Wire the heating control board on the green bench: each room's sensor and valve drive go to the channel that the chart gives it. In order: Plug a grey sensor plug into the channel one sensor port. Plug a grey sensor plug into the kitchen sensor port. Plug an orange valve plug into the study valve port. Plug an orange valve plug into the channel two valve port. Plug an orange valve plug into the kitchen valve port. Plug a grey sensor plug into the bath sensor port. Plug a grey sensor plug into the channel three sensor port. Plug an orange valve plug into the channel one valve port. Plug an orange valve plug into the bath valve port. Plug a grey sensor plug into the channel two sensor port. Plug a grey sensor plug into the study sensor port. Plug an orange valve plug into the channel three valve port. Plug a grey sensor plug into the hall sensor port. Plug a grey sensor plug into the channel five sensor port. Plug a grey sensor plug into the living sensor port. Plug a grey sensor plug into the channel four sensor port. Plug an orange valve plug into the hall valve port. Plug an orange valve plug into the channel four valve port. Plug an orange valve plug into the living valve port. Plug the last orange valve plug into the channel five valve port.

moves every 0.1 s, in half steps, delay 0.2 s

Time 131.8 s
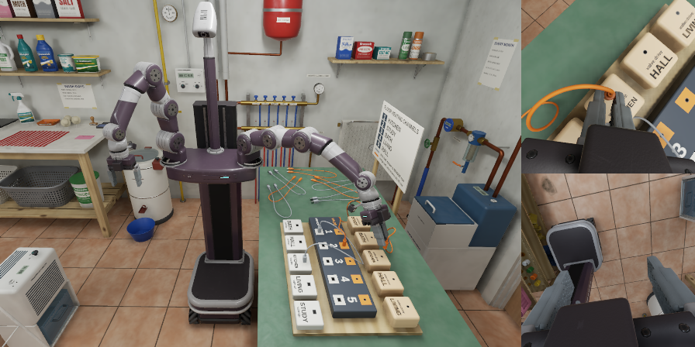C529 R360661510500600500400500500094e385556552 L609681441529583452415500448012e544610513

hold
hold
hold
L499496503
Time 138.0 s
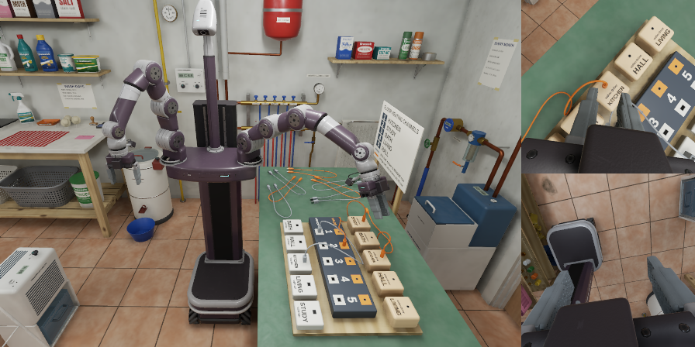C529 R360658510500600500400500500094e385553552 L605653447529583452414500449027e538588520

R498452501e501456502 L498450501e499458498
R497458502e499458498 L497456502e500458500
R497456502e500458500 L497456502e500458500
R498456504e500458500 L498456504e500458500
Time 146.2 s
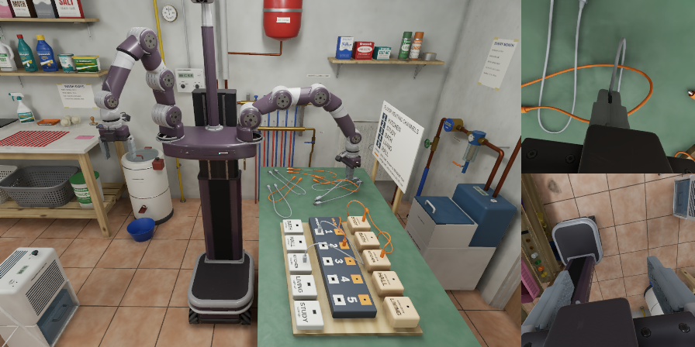C529 R360630510500600500400500500094e385525552 L614683570507600500534498406003e561576568

L503378501501500476500
L506376501501500476500
L504378500501500476500
L504378500501500476500
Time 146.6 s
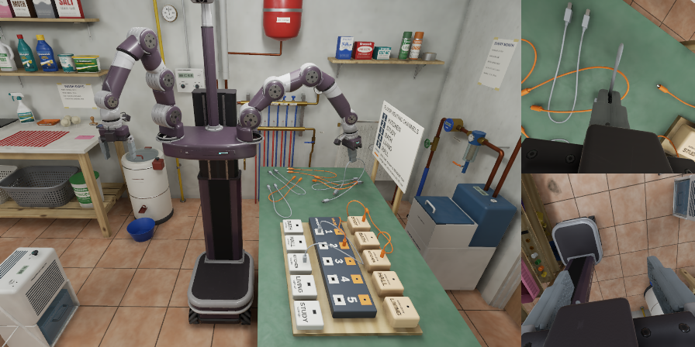C529 R360630510500600500400500500094e385525552 L615658570525597501534493406003e549555568

L504376500502500473500
L503376501502500473500
L503376501503500475500
L503376501501500476500
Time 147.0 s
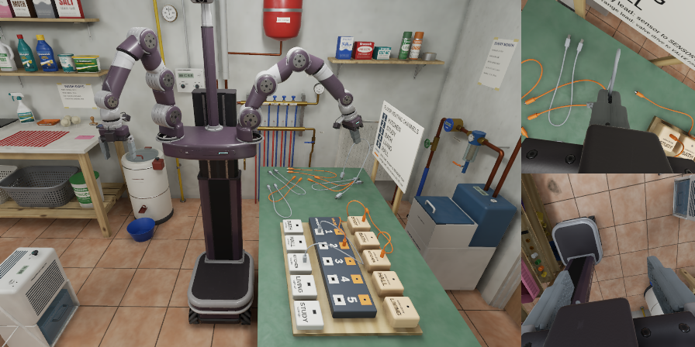C529 R360630510500600500400500500094e385525552 L616633570543590502532487406003e535540567

L504376500500500474500
L504376502502500473500
L504376502503500475500
L503378501503500475500
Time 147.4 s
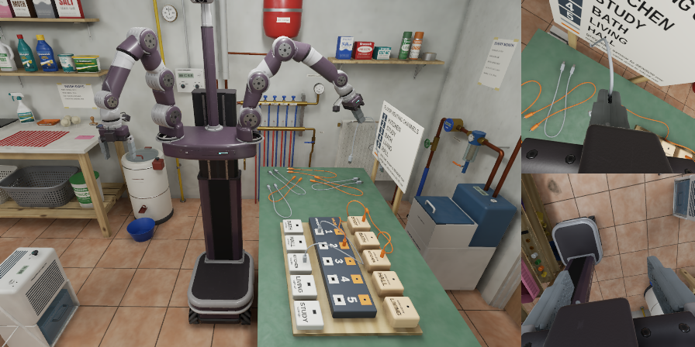C529 R360630510500600500400500500094e385525552 L617610570557582503529483406003e520531566

L502388499501500476500
L502406499501500478500
L503446501
L501480502
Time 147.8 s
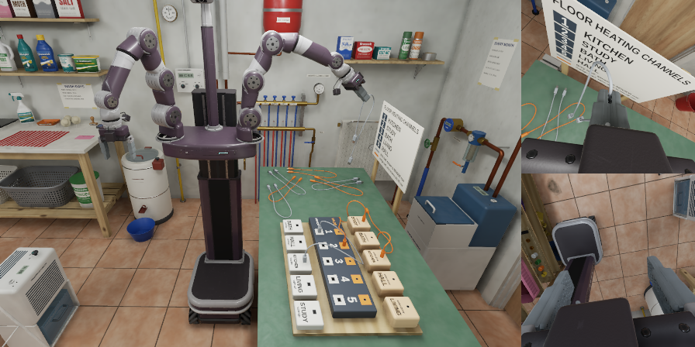C529 R360630510500600500400500500094e385525552 L618582571573568504525478406003e509526566

L500498500
hold
hold
hold
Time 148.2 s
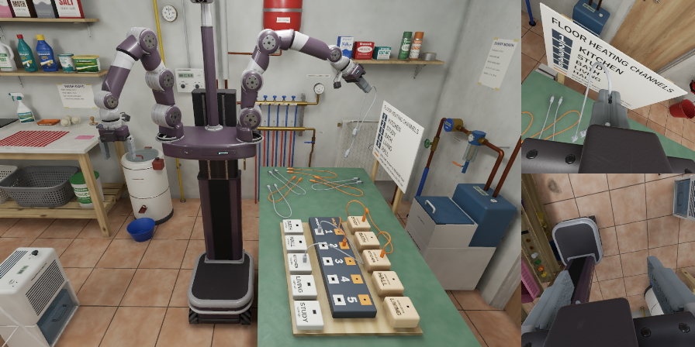C529 R360630510500600500400500500094e385525552 L619575571576564504524477406003e506526566

hold
hold
hold
hold
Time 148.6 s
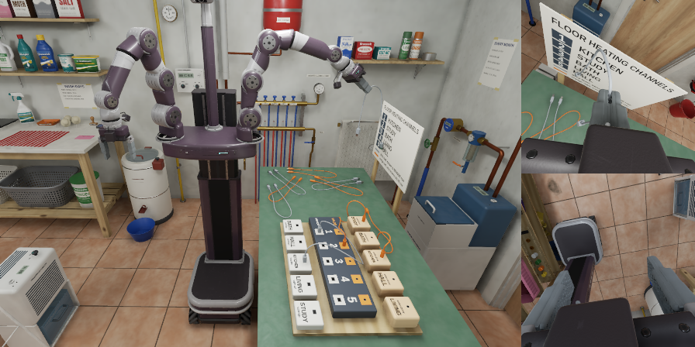C529 R360630510500600500400500500094e385525552 L619575571576564504524477406003e506526566

hold
hold
hold
hold
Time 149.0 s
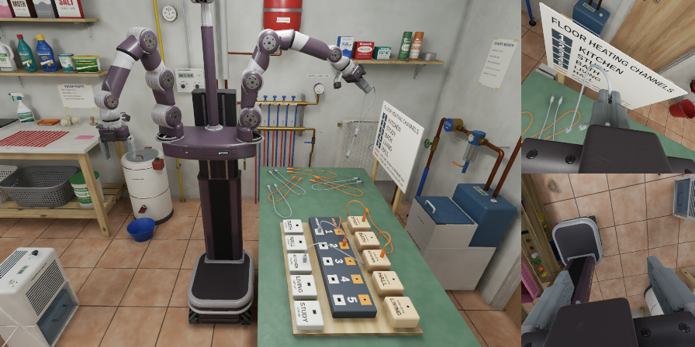C529 R360630510500600500400500500094e385525552 L619575571576564504524477406003e506526566

hold
hold
hold
hold
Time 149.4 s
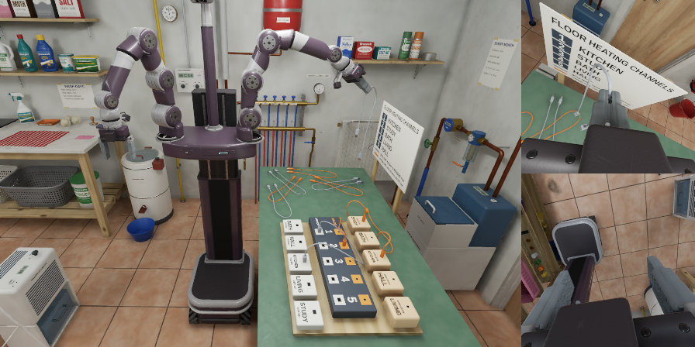C529 R360630510500600500400500500094e385525552 L619575571576564504524477406003e506526566

hold
hold
hold
hold
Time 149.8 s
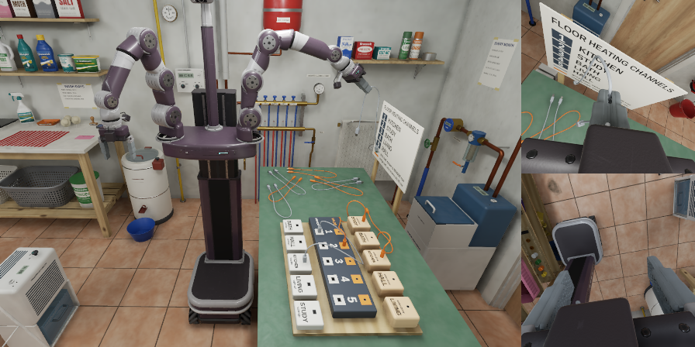C529 R360630510500600500400500500094e385525552 L619575571576564504524477406003e506526566

hold
hold
hold
hold
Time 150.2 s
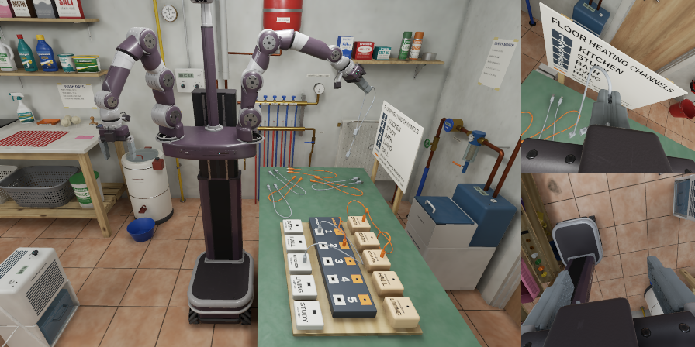C529 R360630510500600500400500500094e385525552 L619575571576564504524477406003e506526566

hold
hold
hold
hold
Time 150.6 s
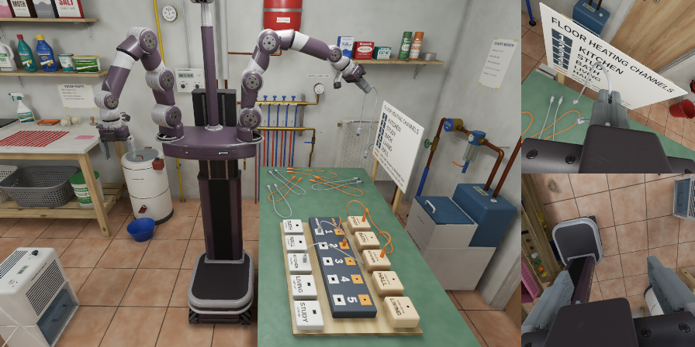C529 R360630510500600500400500500094e385525552 L619575571576564504524477406003e506526566

hold
hold
hold
hold
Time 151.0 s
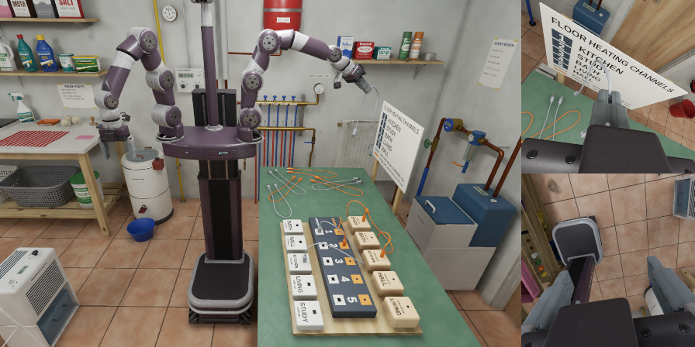C529 R360630510500600500400500500094e385525552 L619575571576564504524477406003e506526566

hold
hold
hold
hold
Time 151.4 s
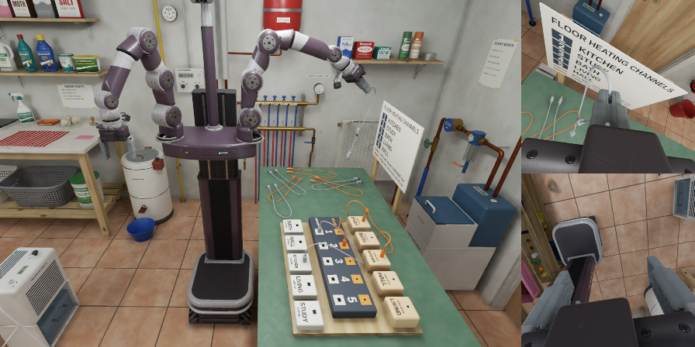C529 R360630510500600500400500500094e385525552 L619575571576564504524477406003e506526566

hold
hold
hold
hold
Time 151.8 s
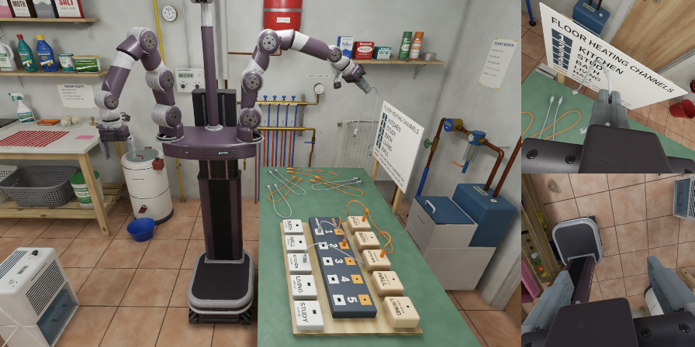C529 R360630510500600500400500500094e385525552 L619575571576564504524477406003e506526566

hold
hold
hold
hold
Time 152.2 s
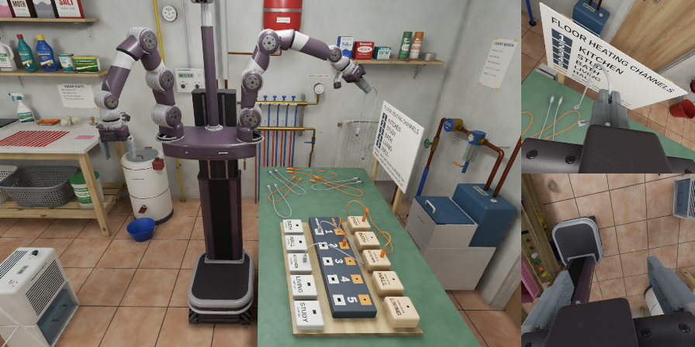C529 R360630510500600500400500500094e385525552 L619575571576564504524477406003e506526566

hold
hold
hold
hold
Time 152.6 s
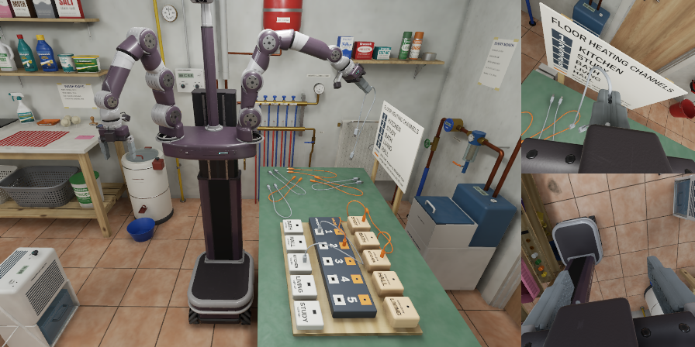C529 R360630510500600500400500500094e385525552 L619575571576564504524477406003e506526566

hold
hold
hold
hold
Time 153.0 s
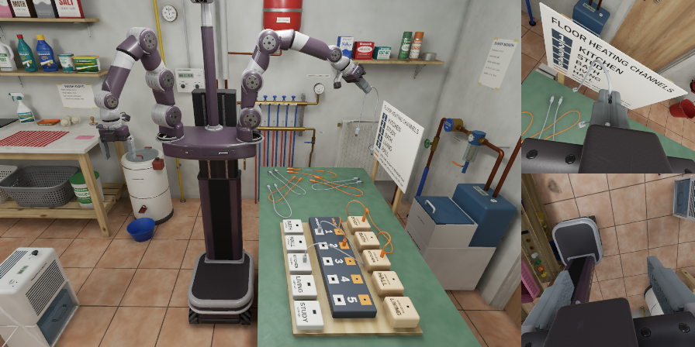C529 R360630510500600500400500500094e385525552 L619575571576564504524477406003e506526566

hold
hold
hold
hold
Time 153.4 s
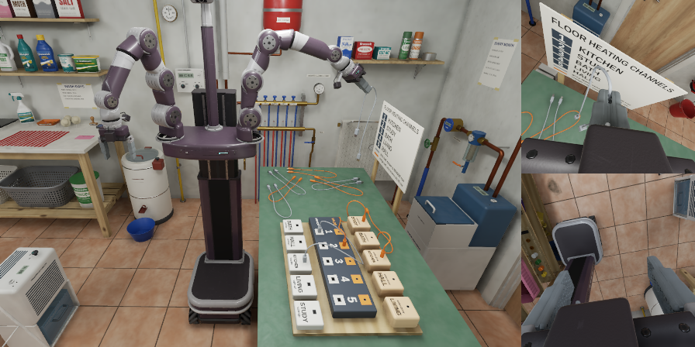C529 R360630510500600500400500500094e385525552 L619575571576564504524477406003e506526566

hold
hold
hold
hold
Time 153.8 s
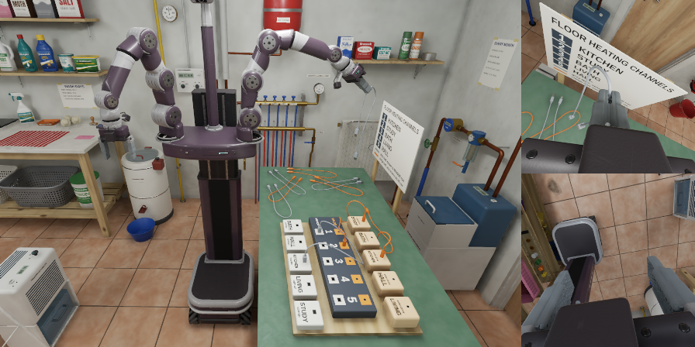C529 R360630510500600500400500500094e385525552 L619575571576564504524477406003e506526566

hold
hold
hold
L495500496
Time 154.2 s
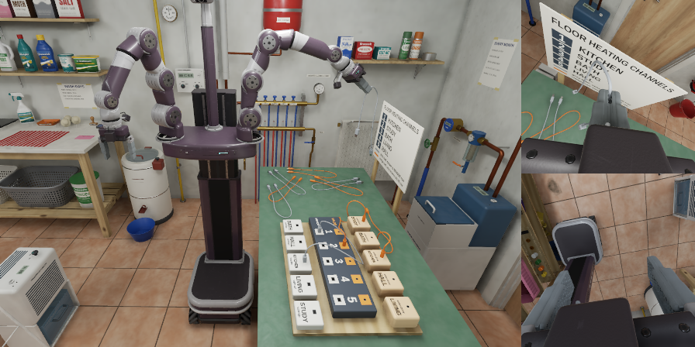C529 R360630510500600500400500500094e385525552 L619575571576564504524477406003e506526566

L482514476500506504500
L465528449500510512500
L450540425499514517500
L442548411498518520500
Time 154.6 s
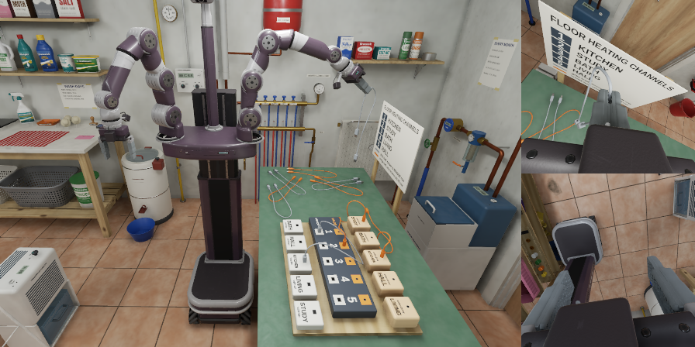C529 R360630510500600500400500500094e385525552 L617576569576565503523478405003e505526565

L438552405499520522500
L435554404499522524500
L435554404498522527500
L436556406498522530500
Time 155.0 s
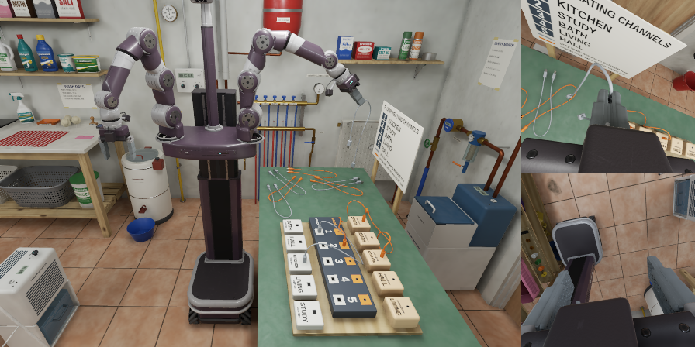C529 R360630510500600500400500500094e385525552 L606586552566575495515481403003e501525563

L435562408500524531500
L437568415501524532500
L444584434503524536500
L454600460507524538500
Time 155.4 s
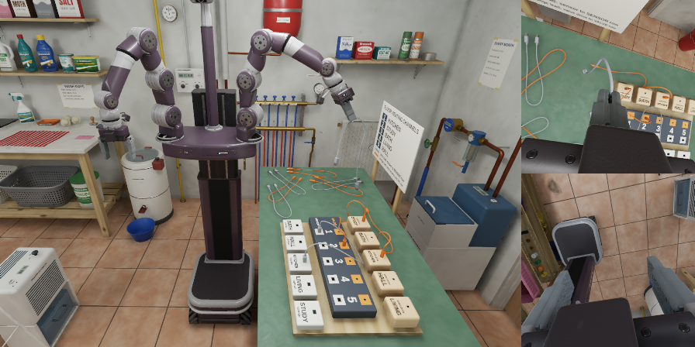C529 R360630510500600500400500500094e385525552 L594596535552585488505482402003e502525560

L472606501513524536500
L488602538516522533500
L500584575517516527500
L509562601517512520500
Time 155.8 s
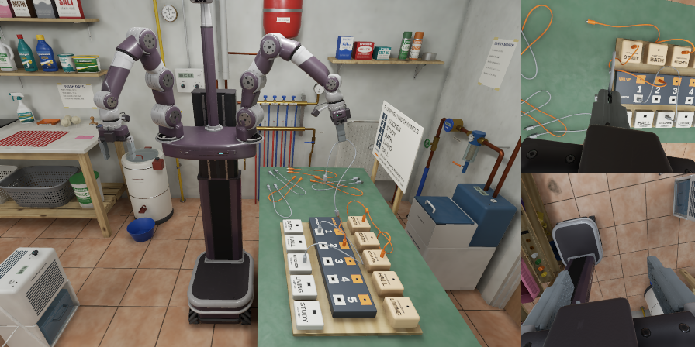C529 R360630510500600500400500500094e385525552 L583618524523596487490489401003e513529555

L514548612517508513500
L515542614514502508500
L514546612513500506500
L514550609511500507500
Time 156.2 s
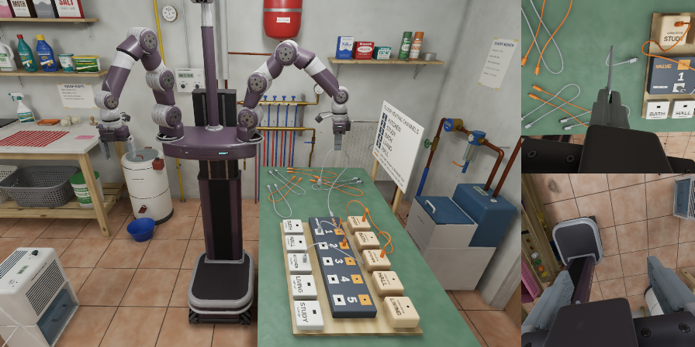C529 R360630510500600500400500500094e385525552 L585633543506600496481498402003e526535557

L516556604511498507500
L515562599510498508500
L513568596508498509500
L511574592506500510500
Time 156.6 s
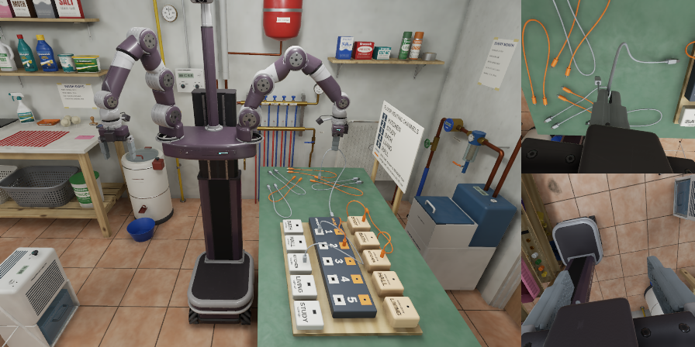C529 R360630510500600500400500500094e385525552 L588642563500600502481503402003e535542564

L508580585504500510500
L507586578502500511500
L505590572501500513500
L505596565501500513500
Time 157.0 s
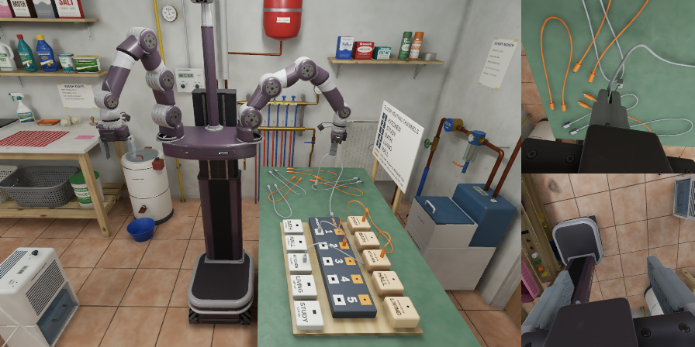C529 R360630510500600500400500500094e385525552 L591660584491599506481504402003e547554574

L504600554500500512500
L503602546499500510500
L501594532499500506500
L500582523499500503500
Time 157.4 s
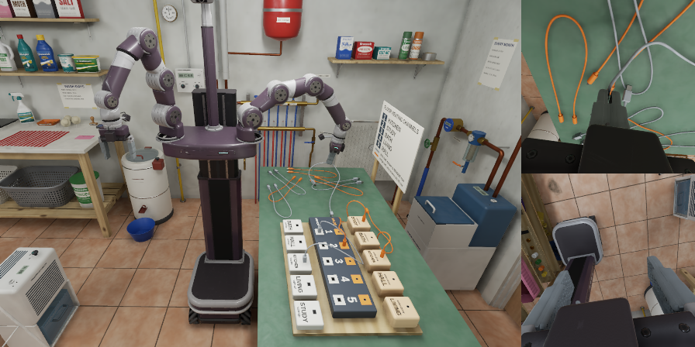C529 R360630510500600500400500500094e385525552 L592680598480598505481501402003e557574583

L500566514
L500554507
L500540504
L500530504502500499524
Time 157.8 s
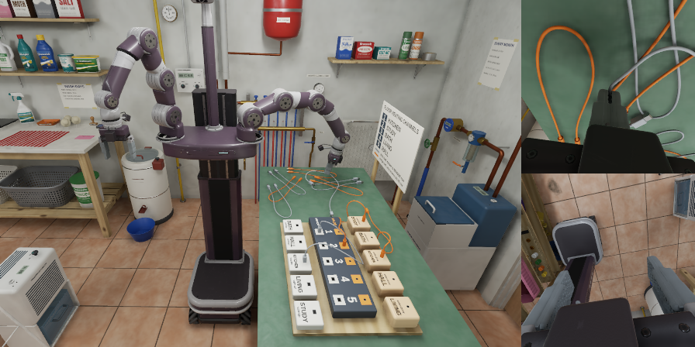C529 R360630510500600500400500500094e385525552 L593698603476597504481499402003e561591588

L499516503
hold
hold
L499494498
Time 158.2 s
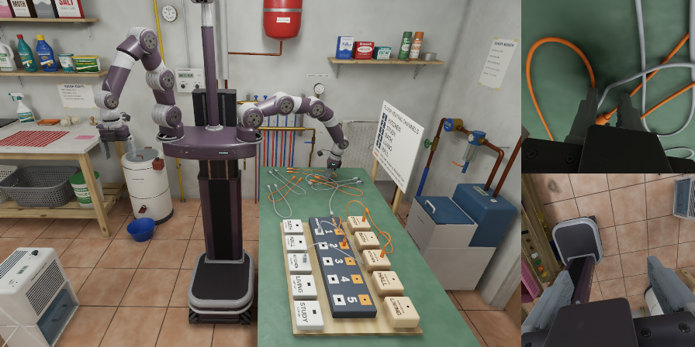C529 R360630510500600500400500500094e385525552 L593706604476597505481500402027e562598588

L499480498
L499462498
L502438499
L502422499
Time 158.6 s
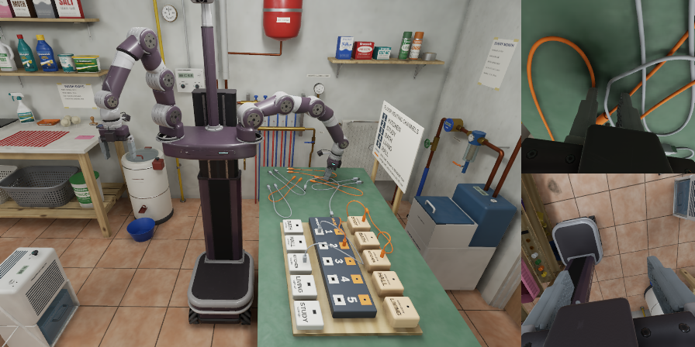C529 R360630510500600500400500500094e385525552 L593705604476597505481500402027e562597588

L503416498
L502422496
L501450497
hold
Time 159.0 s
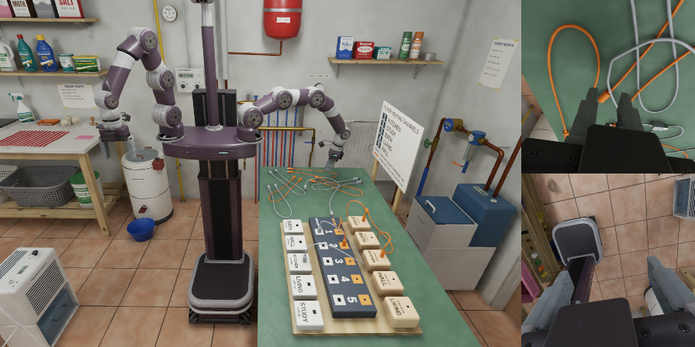C529 R360630510500600500400500500094e385525552 L593692604477597505480500402027e560584587

hold
hold
L500466500
L500434500501498497500
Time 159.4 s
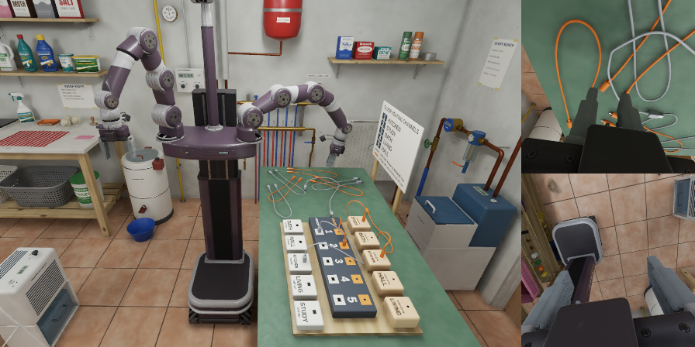C529 R360630510500600500400500500094e385525552 L594684604477597505481500402027e559580587

L500410500504498488500
L500402500507500481500
L503408501507500481500
L503426501506500487500
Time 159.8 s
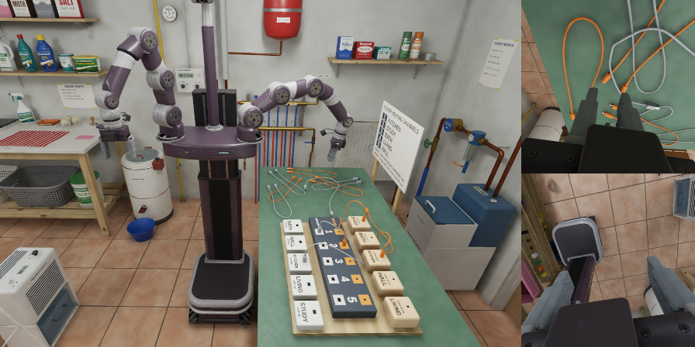C529 R360630510500600500400500500094e385525552 L595673604480598506481502402027e556571586

L503458501503500493500
L500484500501500497500
hold
hold
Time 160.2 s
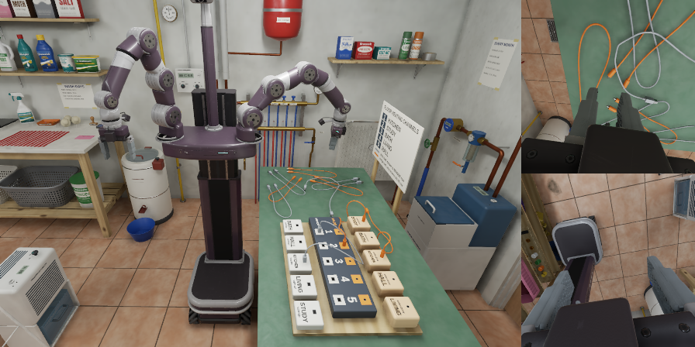C529 R360630510500600500400500500094e385525552 L595658604491599510482508402027e549558583

B499500500
B493500500
B481500500
B467500501
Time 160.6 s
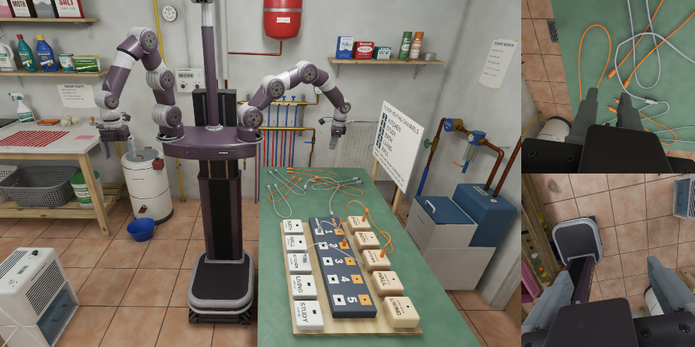C529 R360630510500600500400500500094e385525552 L595658605491599510482508402027e548557583

B456500501
B447500501
B442500502
B440501502
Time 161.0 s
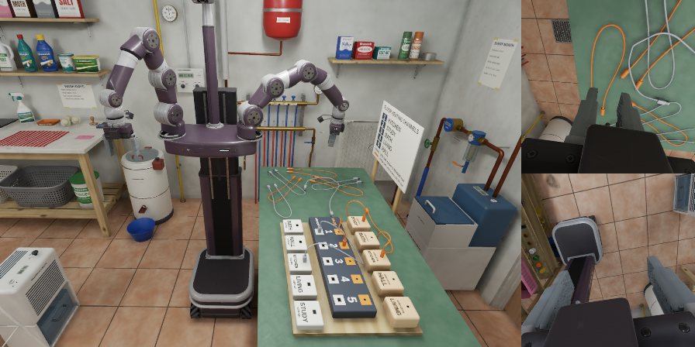C529 R361631518500600501400500500094e385525565 L595657613491599510482509402027e548558596

B443501501
B449500501
B458500501
B470500501
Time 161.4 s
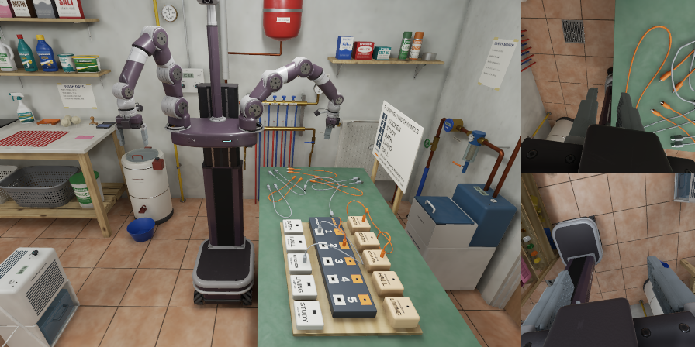C529 R361630544500600500400500499094e385525589 L595658640491599509482508402027e549557621

B483500501
hold
hold
hold
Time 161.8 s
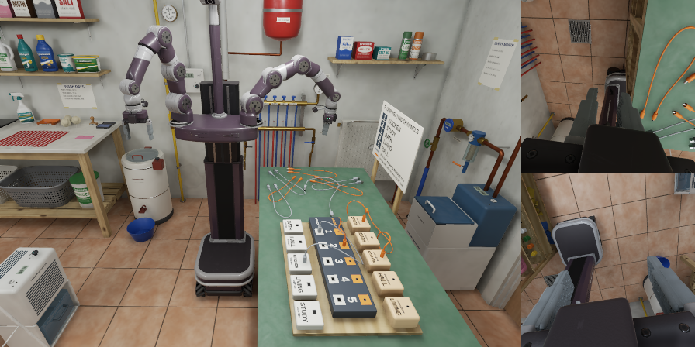C529 R361630561500600499400500499094e385525601 L595658658491599509483507402027e549557635

hold
hold
hold
hold
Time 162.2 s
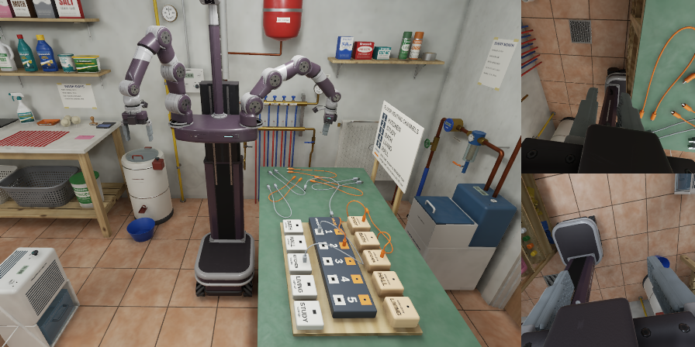C529 R361631559500600500400500499094e386525602 L596657656491599510483508402027e549558635

hold
hold
L487508475494486502503
L475518449485472502500
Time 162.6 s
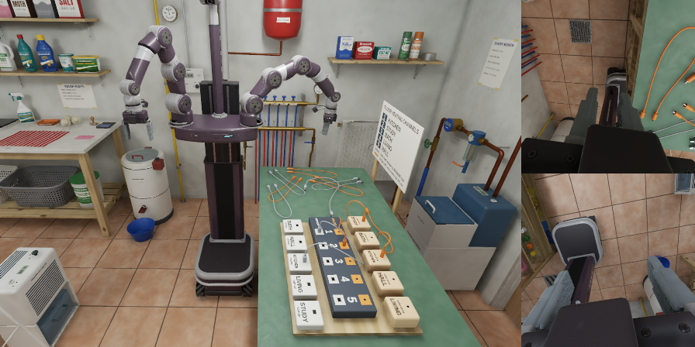C529 R361630560500600500400500499094e386525602 L595658657491599509483508402027e549558635

L465526430479460504500
L459528417475452509500
L457530409472448513500
L455534406472446515500
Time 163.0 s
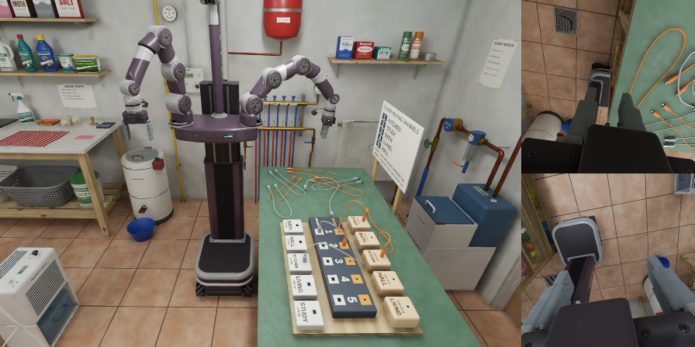C529 R361630560500600500400500499094e386525602 L592660650489599502496501400030e549557634

L455534406473446517500
L455532406473446521500
L455532406474448526500
L456532407473450529500
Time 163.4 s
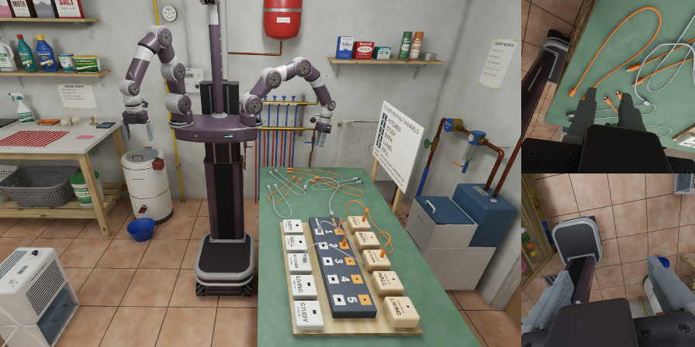C529 R361630560500600500400500499094e386525602 L582668629483595475539484409030e550560632

L456532407474450530500
L457534409475452532500
L459540417476454534500
L465548425477458535500
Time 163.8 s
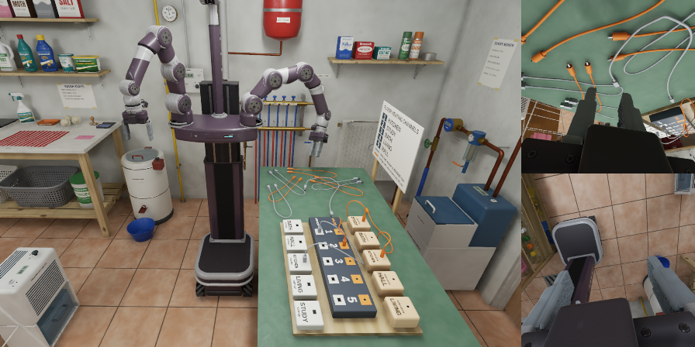C529 R361630560500600500400500499094e386525602 L573675609477585452572482433030e553566630

L473550442480466532500
L479548459485474526500
L485556472491484515500
L488560481496492505500
